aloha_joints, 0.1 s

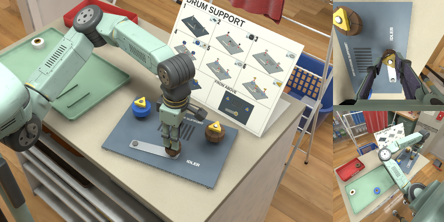R joints -8 113 74 106 64 98 -30, 502 -341 85, 0 0 -100, -96 -28 0, 33. Torso joints 579. Base. Camera -75 -801 980, 52 44 -73, 65 -76 0
[-0.134, 1.965, 1.286, 1.856, 1.109, 1.713, -0.521, 0.27, 0.579, 0.000, 0.000, 0.000]

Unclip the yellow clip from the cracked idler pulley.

[-0.133, 1.967, 1.284, 1.854, 1.106, 1.715, -0.520, 0.19, 0.579, 0.000, 0.000, 0.000]
